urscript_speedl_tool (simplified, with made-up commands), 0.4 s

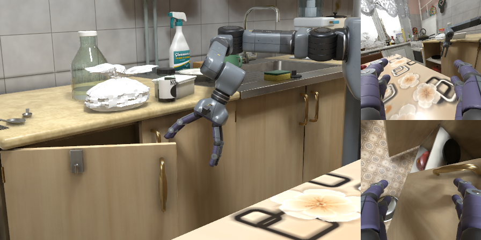R 28 453 1530, -49 87 -5, -81 -44 38, 151, tips 22 -87 176, 22 87 176, -22 89 175, -22 -87 176. L 757 281 1268, -99 7 -8, -6 17 98, 151, tips 22 88 176, 22 -88 176, -22 -88 176, -22 88 176. Camera 1248, -1 23 97, 100 2 0

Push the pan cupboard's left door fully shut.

right: speedl(in_tool([0.218, -0.029, -0.041, -0.04, 0.06, -0.23]), a=5)
right: rq_move(0)
right: set_thumb([0.000, 0.000, 0.000])
right: set_index([0.000, 0.000, 0.000])
right: set_middle([0.000, -0.030, 0.013])
right: set_ring([0.000, 0.000, 0.000])
left: speedl(in_tool([-0.001, -0.001, -0.005, 0.00, 0.00, 0.00]), a=5)
left: rq_move(0)
left: set_thumb([0.000, 0.000, 0.000])
left: set_index([0.000, 0.000, 0.000])
left: set_middle([0.000, 0.000, 0.000])
left: set_ring([0.000, 0.000, 0.000])
